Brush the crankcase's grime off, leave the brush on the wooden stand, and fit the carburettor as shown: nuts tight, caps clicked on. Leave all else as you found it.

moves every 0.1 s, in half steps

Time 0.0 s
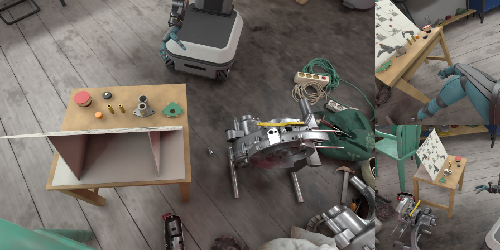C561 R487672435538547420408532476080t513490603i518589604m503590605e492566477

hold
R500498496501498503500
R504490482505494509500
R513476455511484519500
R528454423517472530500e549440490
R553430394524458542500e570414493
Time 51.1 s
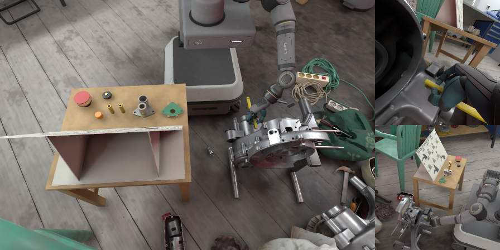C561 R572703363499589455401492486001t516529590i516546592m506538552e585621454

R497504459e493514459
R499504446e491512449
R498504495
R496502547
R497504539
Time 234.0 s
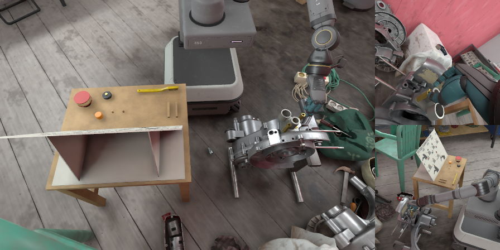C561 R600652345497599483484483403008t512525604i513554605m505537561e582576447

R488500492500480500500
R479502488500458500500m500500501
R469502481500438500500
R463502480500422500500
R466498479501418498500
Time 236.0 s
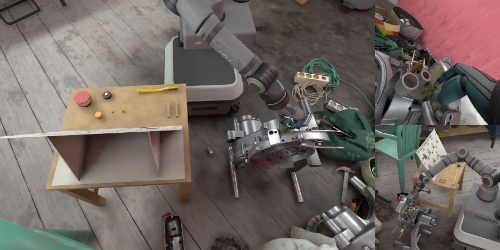C561 R585658335515598491586483452008t512525604i513554605m505537562e499587398

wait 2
Rt500501500i500498500
Rt500504500i500496500
hold
Ri500496500
Rt500503500
Rt501503499i501496499
Rt501512496i502488495m500500498
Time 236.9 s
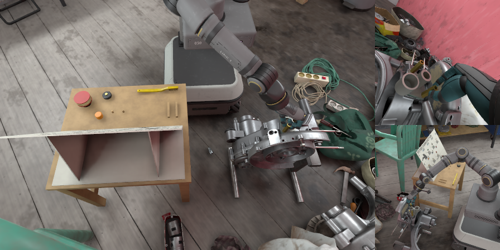C561 R585658336515598491586483452002t513528604i513550605m505537562e499587398

Rt502519492i504480491m500500497
Rt502520491i504479490
Rt502520492m500500497
hold
Rm500500497
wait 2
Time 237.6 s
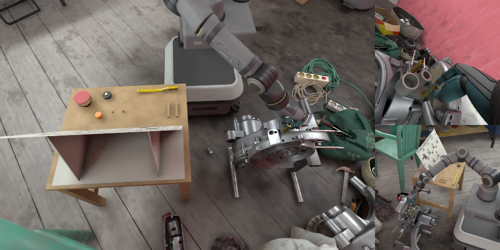C561 R585658336515598491586483452000t513530604i513549605m505537557e499587398

R503500504500520500500t503523489i505476488m500500498
R504504506502540501500t503524489i505475487m500500498
R505506509502554501500t503525488i505475487m500500498
R502502505500560500500m500500498e693354556
R499490497498564499500t507524489
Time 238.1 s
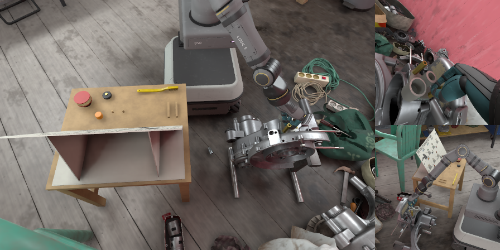C561 R586661338511599491574486434000t510536602i515540602m505537554e517569401

R494476484495570497500t505519491i503483491m500501499
R494476484494574499500t506519491i503484491
R496476485492558498500t505514494i502489495m500501499
R497478488494538499500t505512495i501492496m500500499
Rt505514495i501492496
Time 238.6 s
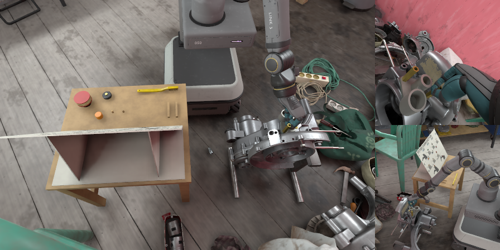C561 R586659337508599485542483411000t510534603i515539602m505538553e548559415

Rt505517493i502489494
Rt504521491i501487492
Rt500496501i497507504m500499510
R492498494i498506504
R493488497
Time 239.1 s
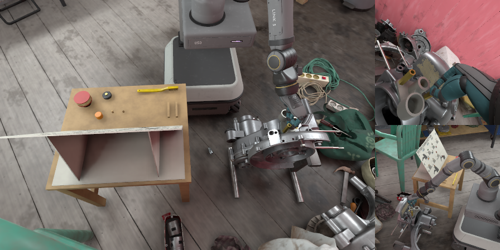C561 R587657337508598484538482409000t512531604i515537603m505537559e550559417

R494480499t501507499i499503501
R494472499t502516495i501495497m500500498
R496472500t502517495i501493496
R496480500t501510497i501496498m500500497
Rt502507498i501497499m500500497
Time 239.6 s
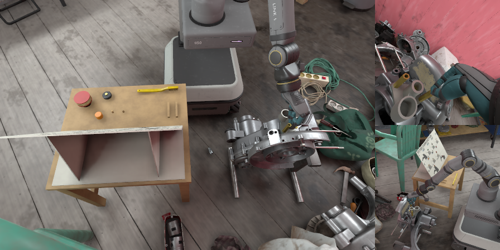C561 R586653336507598484538482409000t511535603i515539603m505537559e549557419

R499496502t503506498i501497499
Rt503505498i500498499m500500497
Rt503504499
Ri500498499m500500498
Rt503504499
Rt502501499i499501500m500500501
Rt502495500i499507501m500500504
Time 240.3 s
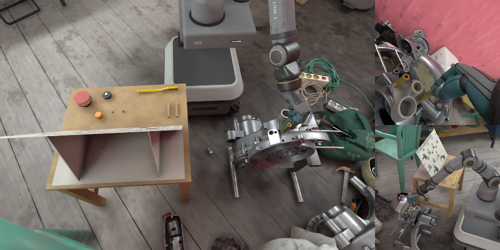C561 R586652337507598484538483409000t511534604i515542604m505537555e549557419

Rt502491500i499512501m500500505
Ri499510501m500501504
Rt500494501m500500502
Rm500500502
hold
hold
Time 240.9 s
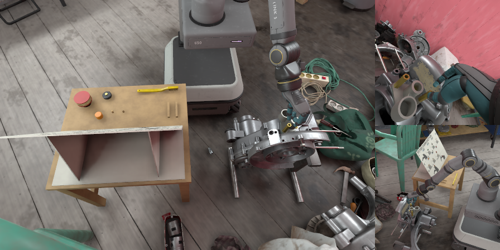C561 R586653337507598484538483409008t512524605i513553606m505537562e549557419

hold
R497502501502478501500
R497504501501454503500
R494502499502438501500
R497496496500430500500
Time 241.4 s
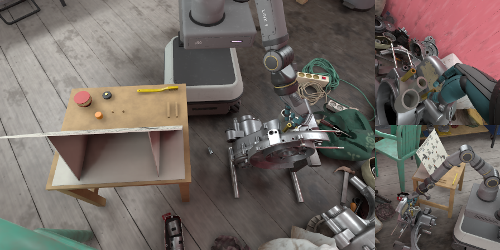C561 R586655338508599488558486420008t512524605i513554606m505537562e538558412

R497488492498430499500
R495480487496426498500e298630431
R492474480497412496500e324672441
R488474479498398495500
R485478480500384496500
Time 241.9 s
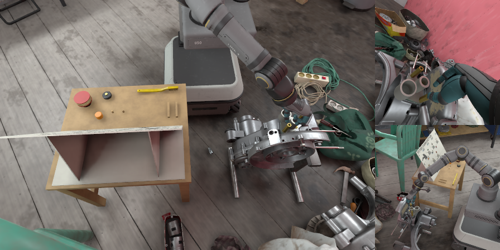C561 R587653336511599494593488464008t512524605i513554606m505537562e504581398

R485488486502380496500
R488500492504388497500
R492512498504404497500
R496528505504434497500
R497538505
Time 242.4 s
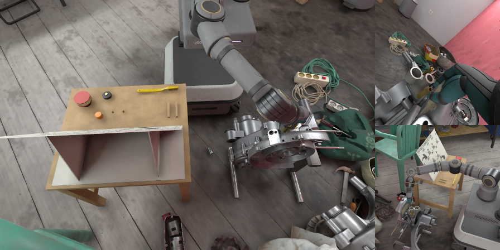C561 R585655335513599503595486527008t512524605i513554606m505537562e517603392

R500530504
hold
R500506500
hold
hold
hold
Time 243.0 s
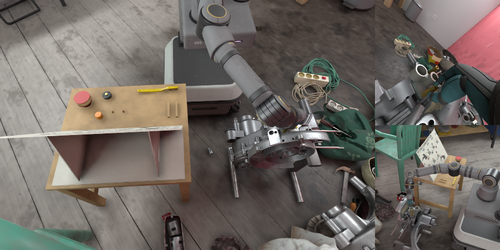C561 R585658335513599504594486531008t512524605i513554606m505537562e521605392

Rt500505500i500496500
Rt500507500i500494500
hold
Rt500506500
Rt501507498i501492498
R500500500t502515494i503484494m500499498
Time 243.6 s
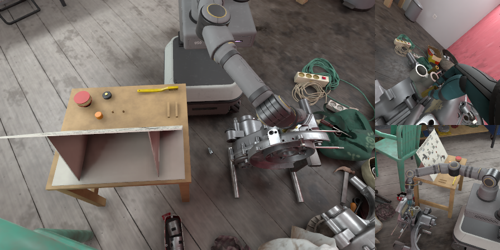C561 R585658335513599504594486531002t512529605i513550606m505537562e521605392

Rt503523490i505477489m500500497
Rt503523489i505477488
Rt503524490i505476489m500500497
Rt502524490
Rm500500497
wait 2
R500498500500512500500t503525488i505475487m500500498
R500498500500526500500t503527487i506473486m500500498
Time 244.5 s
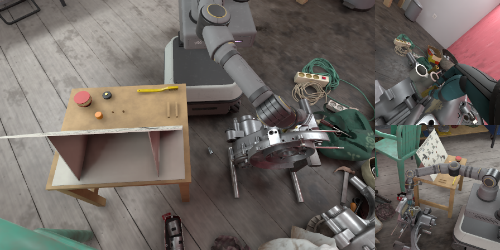C561 R585658335513599504595486529000t513530605i513548606m506537556e520605392

R499498502500536500500m500500498
R499498502499540497500m500500498
R499498502499540497500e436488509
R499498502499542497500
R499498502501542498500
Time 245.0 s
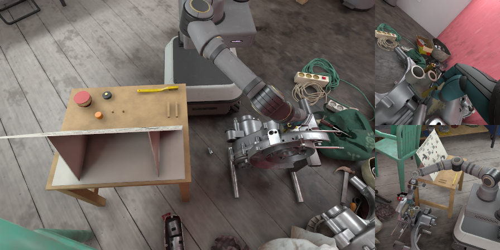C561 R585658335514599501599486508000t511530605i513548606m506537553e508602394

R499498502501540498500
R499498502501530498500
Rt508527487m500501499
hold
hold
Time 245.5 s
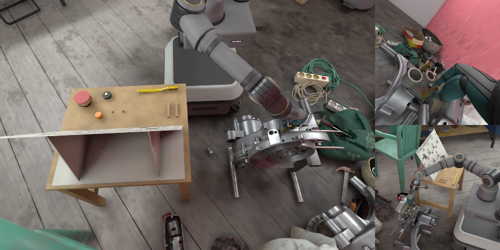C561 R585658336514599498598486486000t508530604i513548606m506538552e502598395

hold
hold
R498498499500508500500t510527487
R498498499500518500500
R498498499499524502500
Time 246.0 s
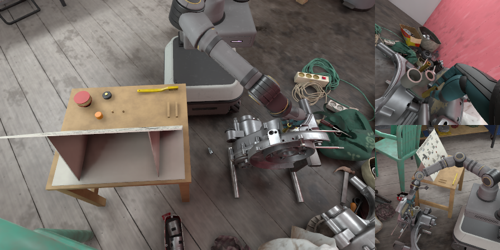C561 R585658336514599498597486481000t509530604i513548606m506538552e502597395

R498498499500528500500
R500498500500528500500
R500498500500530500500
R500498500500530500500
R498498499500528500500t510528487i505475487
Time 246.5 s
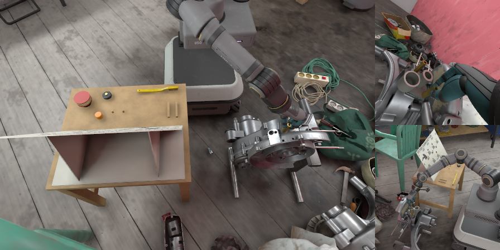C561 R585658336513599495592486463000t510530604i513548606m506538552e501590397

hold
R497498501498512499500
hold
R499498502500502500500
hold
Rt511528487
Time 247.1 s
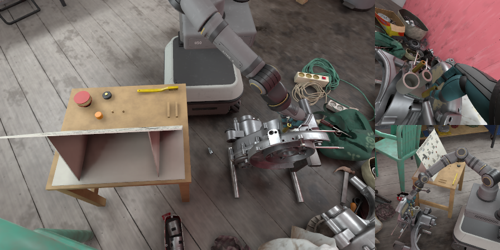C561 R585658336513599494589486457000t510530604i514548606m506538552e502585397

hold
hold
R500498500500506500500
R500498500500512500500
R500498500500516500500
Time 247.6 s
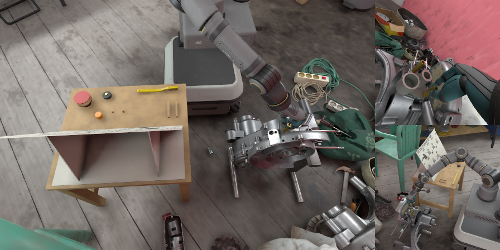C561 R585658336512599494588486455000t510530604i514548606m506538552e503584398

R500498500500518500500
R500500500500520500500t512528486i505475487
R500500500500520500500
R499500502500520500500
R499498502500518500500
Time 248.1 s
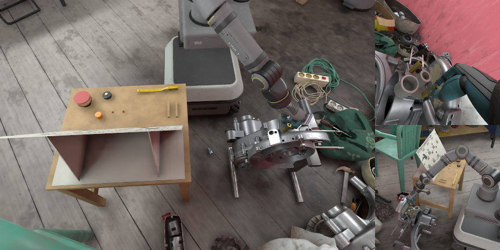C561 R585658336511599492582486444001t512530605i513548606m506538552e507577399

R500498500500514500500
R500498500
hold
hold
hold
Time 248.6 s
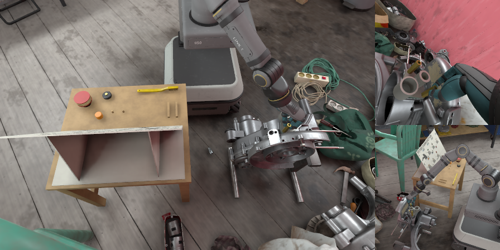C561 R585658335511599492578486439001t513530605i513548606m506538552e511573400

R499500502500508500500
R499500502500514500500
R499500502500520500500
R499500502500522500500
R500500500500522500500
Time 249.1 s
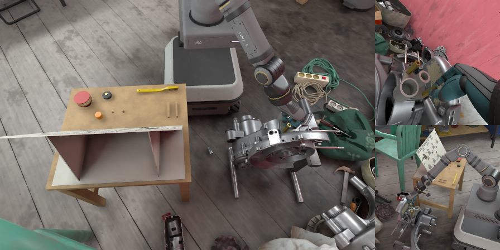C561 R585658336510599491573487433000t513530604i513548606m506538552e517568402

R500498500500524500500
R500500500500524500500
R500498500498522499500
R498498499498516499500
hold
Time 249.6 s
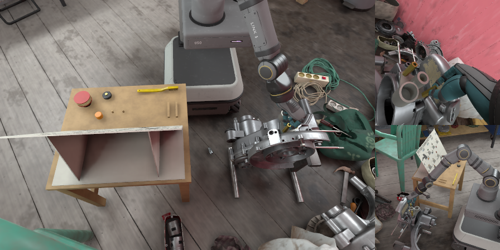C561 R585658336509599489563486423000t513530605i513548606m506538552e528562406

hold
hold
R498498499500502500500
hold
R500498500
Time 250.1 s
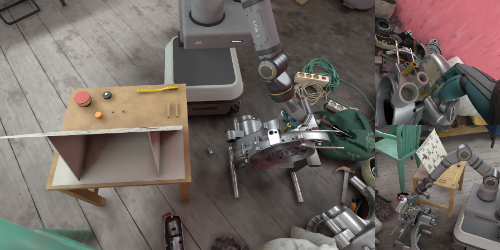C561 R585658336509599489561486422001t513530605i513548606m506538552e530562407

R500500500500508500500
R500500500500514500500
R500500500500520500500
R500498500500522500500
R500498500500524500500
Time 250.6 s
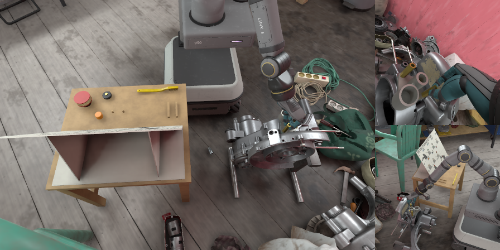C561 R585658336508599488555486417001t513530605i513548606m506538552e536560409

R500498500500524500500
R498498499500524500500
R498498499500522500500
R498498499498516499500
hold
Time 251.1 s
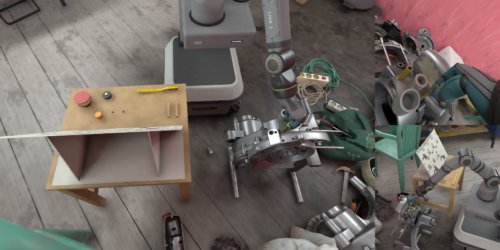C561 R585658336506599488543487411000t512530604i513548606m506538552e546559414

hold
hold
R498498499500502500500
hold
R498498499500504500500t510529486i506473486
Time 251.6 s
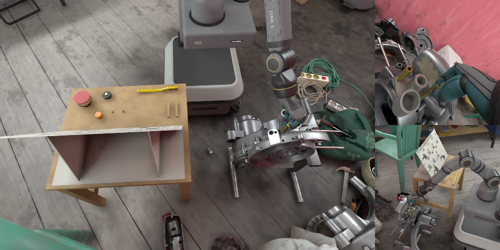C561 R585658336506599487541486410001t512530604i513548606m506538552e547559415

R498498499500510500500t510530485i506473485
R498498499500518500500
R500498500500526500500i506472485
R500498500500530500500
R500498500500530500500
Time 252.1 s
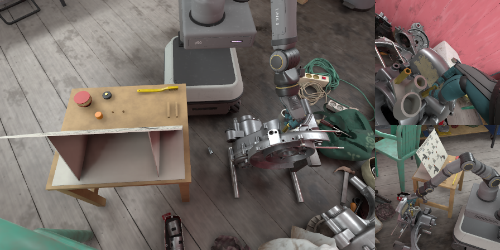C561 R585658336504599487530486406000t512530604i514548606m506538552e554560419

R500498500500530500500
hold
hold
Rt513530485
R498498499500504500500
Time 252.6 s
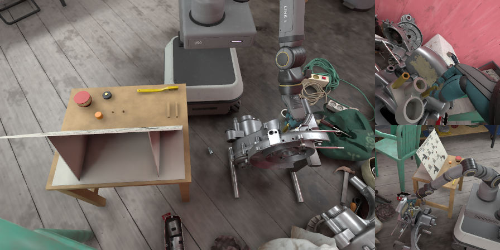C561 R585658336503599487518486403000t510530604i514548606m506538552e562563424

hold
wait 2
Rt511524490i504479490
Rt504508498i501492498
Rt500499500i500501500
Ri500501500
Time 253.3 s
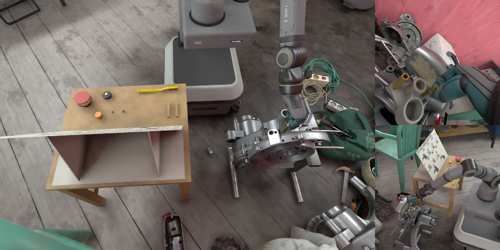C561 R585658336502599487517486402002t510529605i514548606m506538552e562563424

Rt501499500i500502500
Rt501498500i500502500
Rt501495499i499505499m500500501
Rt502495500i499505499m500497503
Rt502497500i499503500m500499504
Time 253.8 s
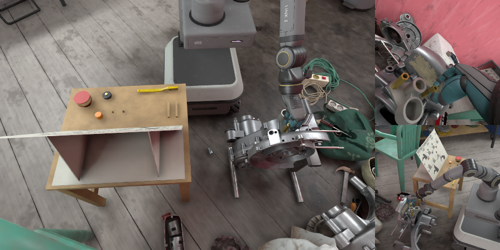C561 R585658336502599487517486402009t511524604i513555605m506537554e563563424

Ri500501500m500499507
hold
Rt501501500m500500503
Rm500500502
hold
Rm499500502
hold
Rm500500502
R499500502500498500500
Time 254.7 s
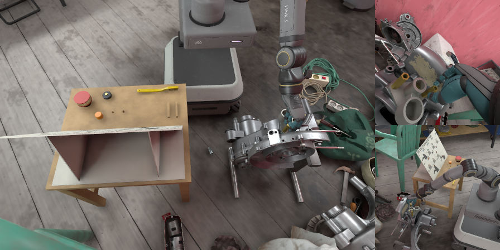C561 R585658336502599487517486402009t513524605i513555605m505536561e563563424

R497500501500488500500
R497500501500476500500
R496500498500466500500
R499498497498462499500
R499496497498460499500
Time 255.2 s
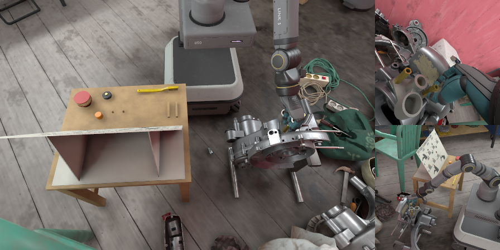C561 R585658336504599487531487406009t513524605i513555605m506536563e554560418

R501494498499460497500
R500496500501460498500
R498496499501460498500
R498496499501458498500
R499496497501460498500
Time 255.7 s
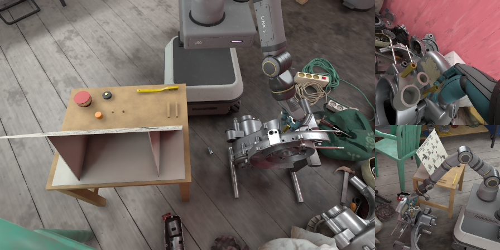C561 R585658336507599489555487418009t513524605i513555605m506536563e536560409

R497494496499472497500
R498494495499484497500
R499494497
hold
hold
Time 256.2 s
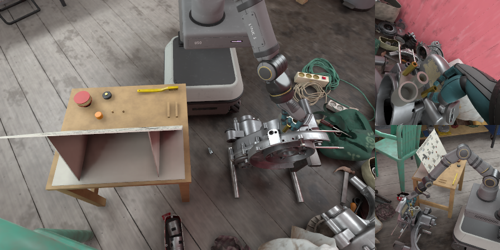C561 R585658335509599489565486426009t513524605i513555605m506536563e525563405

hold
Rt500503500i500497500
Rt500505500i500495500
R501500503t500505500i500495500
Rt500505500i500495500
